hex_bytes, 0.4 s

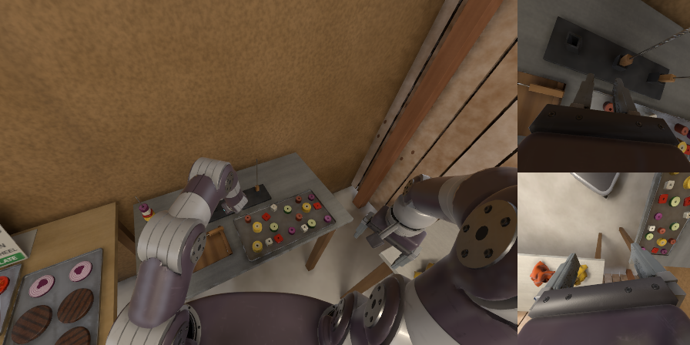R 308 525 224, 0 100 0, -64 0 77, 94. L -124 803 542, -20 85 49, 82 -13 56, 36. Base. Camera 910, 0 73 68, 100 0 0

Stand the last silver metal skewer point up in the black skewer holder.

8047FC7FF8008008000007AC6127E78034AB3BD9E2800800800
